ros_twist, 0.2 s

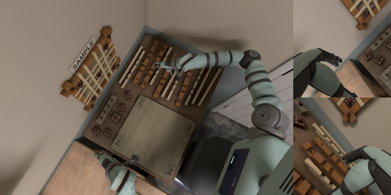R 531 -346 135, 4 -1 -100, 100 5 4, 81, tips 13 -10 103, 18 89 104, 3 90 105. L 527 190 278, 0 0 -100, -100 0 0, 81, tips 13 10 103, 18 -89 104, 3 -90 105. Base. Camera 410 89 1091, 13 -25 -96, -88 -48 0

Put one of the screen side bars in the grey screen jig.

right_twist: {linear: {x: -0.050, y: -0.102, z: -0.053}, angular: {x: 0.05, y: 0.14, z: -0.17}}
right_gripper: {position: 0.081}
right_thumb: {thumb_x: 0.000, thumb_y: 0.000, thumb_z: 0.000}
right_index: {index_x: 0.000, index_y: 0.000, index_z: 0.000}
right_middle: {middle_x: 0.000, middle_y: 0.000, middle_z: 0.000}
left_twist: {linear: {x: 0.000, y: 0.000, z: 0.000}, angular: {x: 0.00, y: 0.00, z: 0.00}}
left_gripper: {position: 0.081}
left_thumb: {thumb_x: 0.000, thumb_y: 0.000, thumb_z: 0.000}
left_index: {index_x: 0.000, index_y: 0.000, index_z: 0.000}
left_middle: {middle_x: 0.000, middle_y: 0.000, middle_z: 0.000}
cmd_vel: {linear: {x: 0.000, y: 0.000}, angular: {z: 0.00}}
